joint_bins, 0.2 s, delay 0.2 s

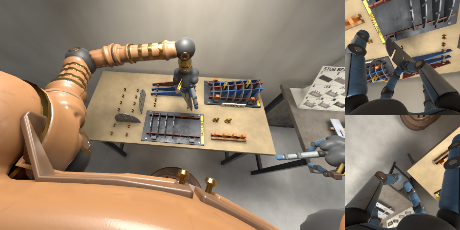R joints 106 84 -101 134 78 -86 15, 378 -517 247, 0 0 -100, 97 23 0, 14, tips 0 -17 179, 144 0 159, 0 17 179, -143 0 160. L joints 43 71 -92 118 69 -91 25, 599 89 232, 10 -9 -99, -65 75 -13, 0, tips 0 8 177, 118 0 176, 0 -9 178, -115 0 177. Torso joints 482. Base. Head 17 62. Camera 98 17 867, 45 14 -88, 29 -96 0

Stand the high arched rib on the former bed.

128 128 128 128 128 128 128 20 128 128 128 128 128 128 128 128 128 128 128 128 134 126 117 148 126 132 107 0 128 128 128 128 128 128 128 128 128 128 128 128 129 128 128 128 128 128
